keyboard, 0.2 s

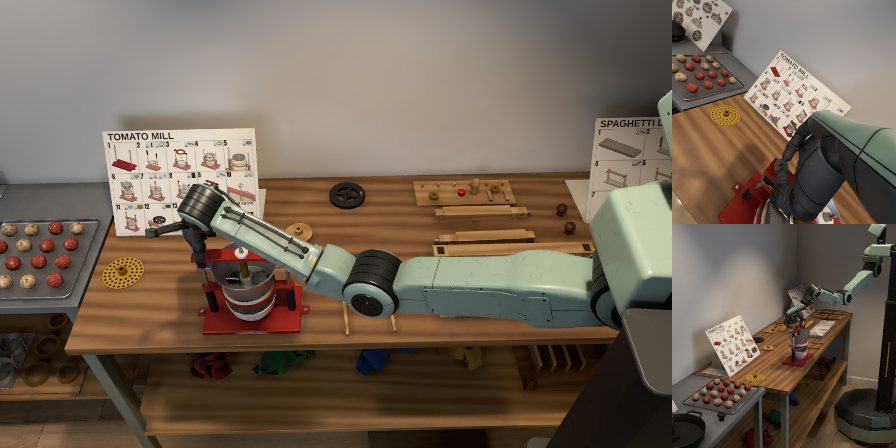R -324 910 814, -8 100 -5, -27 2 96, 7, tips 23 37 129, 24 71 130, 8 53 78, -14 51 69. Base. Camera 1948, -1 72 70, 100 2 0

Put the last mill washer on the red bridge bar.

> d2 s1 x7
